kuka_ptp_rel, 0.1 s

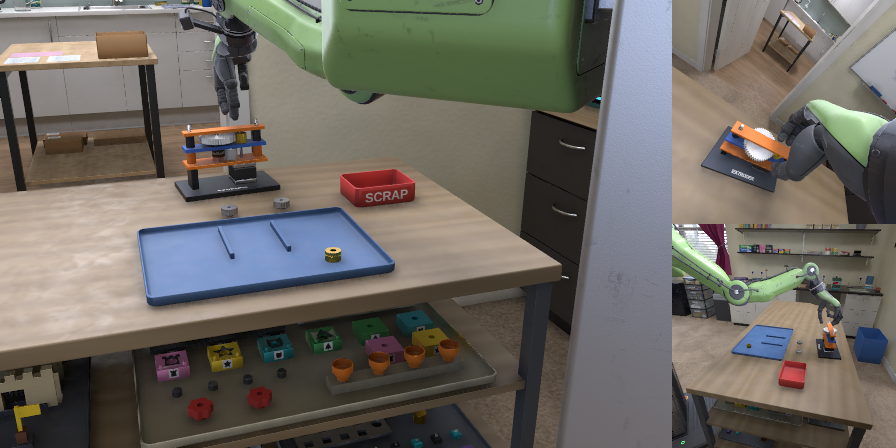R joints 45 26 64 -79 26, 656 -445 1010, -4 -3 -100, 76 -65 0, 35, tips 15 21 124, 23 70 125, 6 72 125, -10 40 66. Torso joints 785. Base. Camera -135 445 1245, 51 -78 -36, -84 -54 -1

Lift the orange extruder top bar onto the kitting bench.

PTP_REL {A1 1.43, A2 -0.34, A3 -2.99, A4 1.84, A5 -1.50}
GRIP(30.3)
SET_thumb({thumb_x 0.0, thumb_y 1.4, thumb_z 0.1})
SET_middle({middle_x 0.0, middle_y -1.1, middle_z 0.1})
